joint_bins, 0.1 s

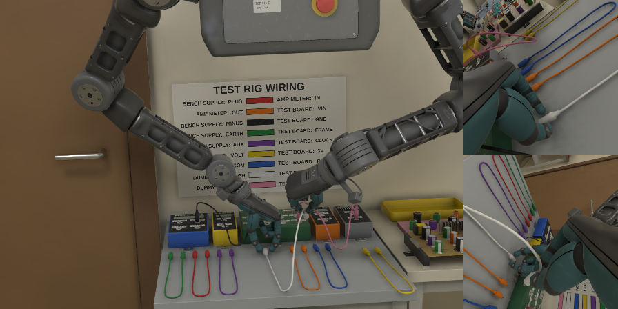R joints 16 40 -121 121 -60 -71 34, 93 -45 148, 66 -10 -74, 15 99 0, 0, tips 15 37 124, 16 53 126, 7 45 64, -10 42 57. L joints 39 35 -112 96 34 -18 -3, 208 36 17, 0 1 -100, 2 100 1, 7, tips 15 -31 124, 15 -62 125, 6 -44 74, -10 -40 66. Torso joints 590. Base. Camera -1296 153 610, 97 -3 -23, -4 -100 -4

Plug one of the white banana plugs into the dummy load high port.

128 128 128 128 128 128 128 0 128 128 128 128 128 128 128 128 128 128 128 128 128 128 128 128 128 128 128 19 128 128 128 128 128 128 128 128 128 128 128 128 128 128 128 128
